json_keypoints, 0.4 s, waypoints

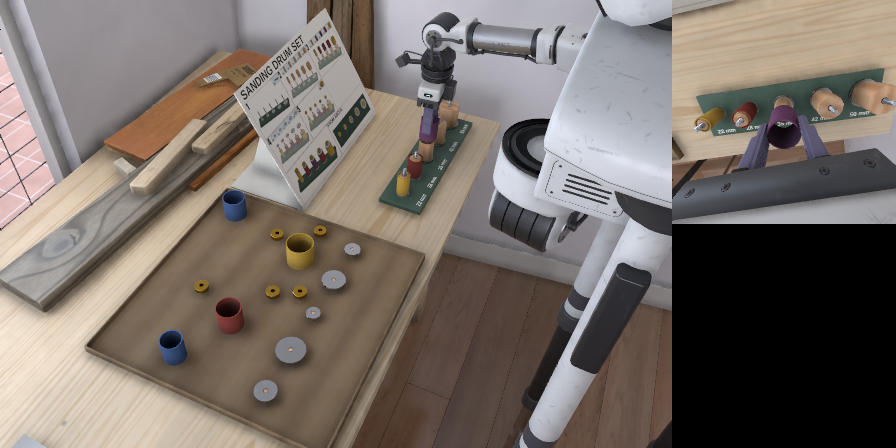R 543 -435 120, 0 0 -100, 10 -99 0, 40. Base. Camera 195 713 952, 32 -63 -70, -89 -46 1
{"arm": {"points": [543.8, -435.2, 239.8, 540.2, -405.6, 119.8, 546.3, -465.0, 119.8]}, "base": [0.0, 0.0, 0.000]}

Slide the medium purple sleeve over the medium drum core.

{"arm": {"points": [544.5, -434.2, 209.8, 541.0, -405.6, 89.8, 546.9, -463.1, 89.8]}}
